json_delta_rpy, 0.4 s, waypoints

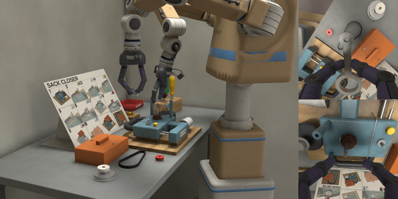R 320 -104 162, 22 -13 -97, 47 88 -1, 49, tips 0 -33 146, 0 32 147. L 429 129 243, 0 0 -100, 98 21 0, 6, tips 0 11 145, 0 -12 146. Base. Camera 467 1415 512, -7 -97 -23, -100 8 0

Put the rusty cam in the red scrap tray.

{"right": {"position": {"x": -0.5, "y": -0.2, "z": -72.4}, "rotation": {"roll": 0.1, "pitch": -0.2, "yaw": 0.1}, "thumb": {"thumb_x": 0.0, "thumb_y": -0.4, "thumb_z": 0.1}, "index": {"index_x": 0.0, "index_y": -0.2, "index_z": -0.4}}, "left": {"position": {"x": -0.2, "y": 0.2, "z": 0.2}, "rotation": {"roll": 0.1, "pitch": 0.0, "yaw": 0.0}, "grip": 0.00, "thumb": {"thumb_x": 0.0, "thumb_y": -29.9, "thumb_z": -18.7}, "index": {"index_x": 0.0, "index_y": 43.1, "index_z": -32.0}}, "base": {"forward": 0.1, "left": -0.1, "turn_left": 0.0}}
